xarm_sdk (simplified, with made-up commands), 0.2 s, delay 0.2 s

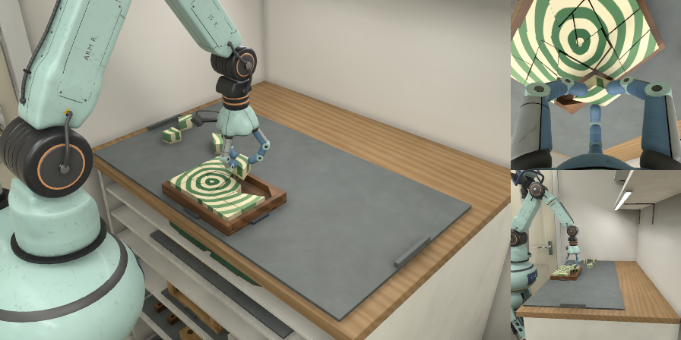R 416 1 963, 1 0 -100, 95 30 1, 34, tips 0 -22 132, 22 12 133, -25 13 134. Base. Camera -273 -810 1592, 57 63 -52, 73 -68 -3
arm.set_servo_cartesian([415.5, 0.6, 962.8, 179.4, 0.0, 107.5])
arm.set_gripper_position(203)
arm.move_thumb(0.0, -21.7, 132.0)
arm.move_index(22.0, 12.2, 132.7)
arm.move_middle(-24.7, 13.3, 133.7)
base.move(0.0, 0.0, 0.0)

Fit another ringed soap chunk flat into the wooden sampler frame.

arm.set_servo_cartesian([413.4, -2.6, 960.4, 179.6, 0.2, 107.6])
arm.set_gripper_position(113)
arm.move_thumb(0.0, -18.6, 130.9)
arm.move_index(9.1, 12.1, 126.7)
arm.move_middle(-9.7, 7.2, 124.7)
base.move(0.1, 0.0, 0.0)
